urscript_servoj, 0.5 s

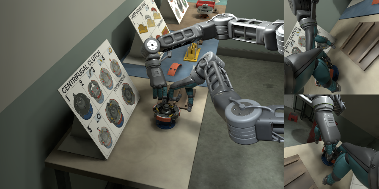R joints 69 63 -78 86 127 -76 -81, 499 -293 62, -8 13 -99, -9 99 14, 51, tips 16 2 125, 15 92 125, 6 44 74, -10 40 66. L joints 73 -20 -91 75 33 -90 61, 439 -252 60, 14 27 -95, -89 45 0, 56, tips 15 2 124, 16 -96 126, 6 -43 74, -10 -40 66. Torso joints 289. Base. Camera 656 793 802, -6 -84 -55, -100 7 1
servoj([1.2129, 1.0970, -1.3626, 1.4925, 2.2121, -1.3272, -1.4110]) # right
rq_move(120) # right
set_thumb([0.016, 0.002, 0.125]) # right
set_index([0.015, 0.092, 0.125]) # right
set_middle([0.006, 0.044, 0.074]) # right
set_ring([-0.010, 0.040, 0.066]) # right
servoj([1.2721, -0.3430, -1.5803, 1.3011, 0.5701, -1.5680, 1.0660]) # left
rq_move(105) # left
set_thumb([0.015, 0.002, 0.124]) # left
set_index([0.016, -0.096, 0.126]) # left
set_middle([0.006, -0.043, 0.074]) # left
set_ring([-0.010, -0.040, 0.066]) # left
set_torso([0.289])
set_base([0.000, 0.000, 0.0000])

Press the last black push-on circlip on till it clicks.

servoj([1.2091, 1.1021, -1.3614, 1.5088, 2.2104, -1.3192, -1.4032]) # right
rq_move(126) # right
set_index([0.015, 0.087, 0.125]) # right
set_middle([0.006, 0.044, 0.075]) # right
servoj([1.2738, -0.3353, -1.5795, 1.3073, 0.5656, -1.5793, 1.0745]) # left
rq_move(109) # left
set_index([0.012, -0.093, 0.126]) # left
set_middle([0.006, -0.044, 0.074]) # left
set_base([0.000, 0.000, 0.0003])
